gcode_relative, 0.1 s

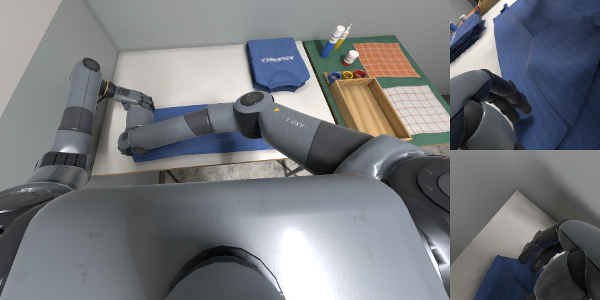R 355 348 32, 0 -1 -100, -3 100 -1, 56, tips 16 11 123, 27 83 125, 6 83 124, -16 83 121. L 554 360 33, 0 -4 -100, -9 100 -4, 56, tips 17 -10 124, 27 -83 125, 6 -84 125, -16 -84 121. Base. Head -3 69. Camera 106 -3 630, 36 -2 -93, -6 -100 0

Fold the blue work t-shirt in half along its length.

T1 G91 G1 X0.1 Y1.1 Z-4.6 A0.0 B0.0 C0.0 S56.2
T2 G91 G1 X-0.8 Y0.4 Z-4.8 A-0.3 B0.0 C0.0 S56.9
